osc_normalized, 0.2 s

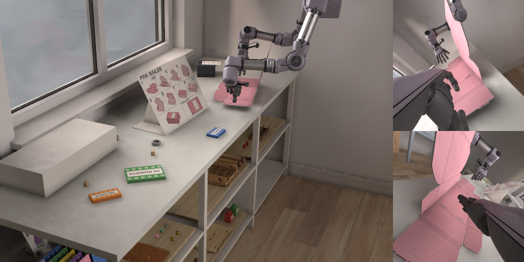R 379 -190 837, 2 2 -100, 11 99 2, 29, tips 56 104 74, 30 143 98, 5 153 102, -20 144 97, -45 123 84. L 414 251 834, -3 -21 -98, 12 97 -21, 25, tips 16 -19 108, 23 -74 110, 5 -44 74, -11 -40 66, -27 -38 60. Base. Camera 412 2835 1793, 7 -91 -41, -100 -8 1

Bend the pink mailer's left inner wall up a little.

[-0.015, -0.019, 0.022, -0.012, 0.003, -0.009, 0.39, 0.000, 0.000, 0.000, 0.000, 0.000, 0.000, 0.000, 0.000, 0.000, 0.000, 0.000, 0.000, 0.000, 0.000, 0.000, 0.000, 0.000, 0.000, 0.000, 0.000, 0.000, 0.48, 0.000, 0.000, 0.000, 0.000, 0.000, 0.000, 0.000, 0.000, 0.000, 0.000, 0.000, 0.000, 0.000, 0.000, 0.000, 0.000, 0.000, 0.000]
